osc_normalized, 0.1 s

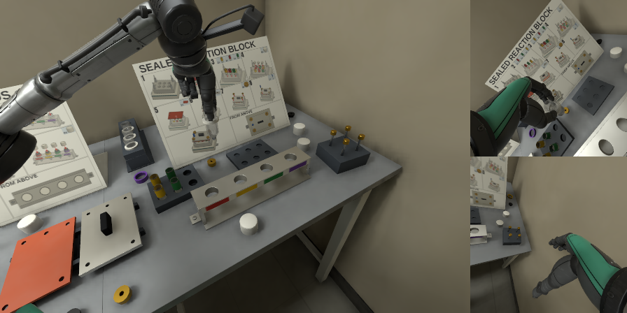R 530 -169 306, 0 0 -100, 100 9 0, 96, tips 15 -12 123, 21 106 124, 4 106 125, -13 107 122, -28 104 102. L 534 272 187, -1 0 -100, -86 -52 0, 20, tips 15 -29 124, 24 -64 125, 6 -65 125, -10 -43 56, -22 -42 51. Base. Head 24 27. Camera 186 37 391, 68 36 -64, 40 -91 -10

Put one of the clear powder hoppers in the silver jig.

[0.000, 0.000, 0.000, 0.000, 0.000, 0.000, -1.00, 0.000, 0.000, 0.000, 0.000, 0.000, 0.000, 0.000, 0.000, 0.000, 0.000, 0.000, 0.000, 0.000, 0.000, 0.000, 0.031, -0.138, -0.028, -0.003, -0.001, -0.066, 0.90, 0.000, 0.000, 0.000, 0.000, 0.000, 0.000, 0.000, 0.000, 0.000, 0.000, 0.000, 0.000, 0.000, 0.000, 0.000, 0.000, 0.000, 0.000, 0.000, 0.000]
